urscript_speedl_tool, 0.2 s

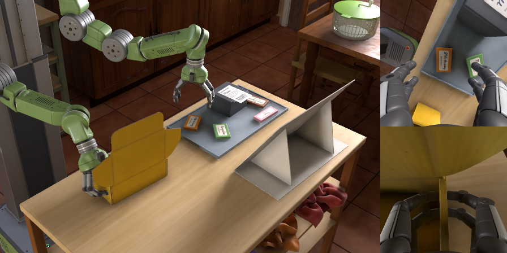R -230 1043 1073, 39 79 -47, -76 0 -64, 5, tips 19 -10 130, 18 11 130, -18 11 130, -18 -10 130. L 37 953 1489, 0 100 0, 97 0 -25, 109, tips 19 62 147, 18 -62 147, -18 -63 147, -18 62 147. Base. Camera 1068, 1 59 81, 100 -3 0

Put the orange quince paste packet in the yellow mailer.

speedl(in_tool([0.000, 0.000, 0.000, 0.00, 0.00, 0.00]), a=5) # right
rq_move(255) # right
set_thumb([0.000, 0.000, 0.000]) # right
set_index([0.000, 0.000, 0.000]) # right
set_middle([0.000, 0.000, 0.000]) # right
set_ring([0.000, 0.000, 0.000]) # right
speedl(in_tool([-0.005, 0.003, 0.040, 0.00, 0.00, 0.00]), a=5) # left
rq_move(64) # left
set_thumb([0.000, -0.021, 0.000]) # left
set_index([0.000, 0.033, 0.000]) # left
set_middle([0.000, 0.037, 0.000]) # left
set_ring([0.000, -0.041, 0.000]) # left
set_base([0.000, 0.000, 0.00])
